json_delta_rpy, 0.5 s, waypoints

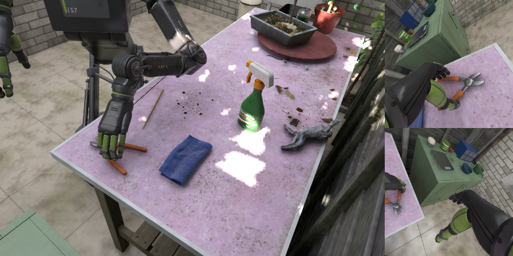R 535 -62 242, 0 0 -100, 100 0 0, 96, tips 15 -12 123, 21 106 124, 4 106 125, -13 107 122, -28 104 102. L 564 140 40, 0 0 -100, -94 34 0, 75, tips 15 -2 124, 21 -92 125, 4 -92 125, -12 -92 122, -28 -94 108. Camera 1092 301 609, -72 8 -69, 6 100 6

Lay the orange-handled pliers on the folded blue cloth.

{"right": {"position": {"x": 0.6, "y": -0.3, "z": -0.4}}, "left": {"position": {"x": -4.0, "y": 2.5, "z": -0.9}, "rotation": {"roll": 0.0, "pitch": 0.3, "yaw": -0.8}, "grip": 0.80, "thumb": {"thumb_x": 0.0, "thumb_y": 2.5, "thumb_z": 0.0}, "index": {"index_x": 0.0, "index_y": -2.1, "index_z": 0.0}, "middle": {"middle_x": 0.0, "middle_y": -2.6, "middle_z": 0.0}, "ring": {"ring_x": 0.0, "ring_y": -2.6, "ring_z": 0.0}, "little": {"little_x": 0.1, "little_y": -2.0, "little_z": -0.9}}}
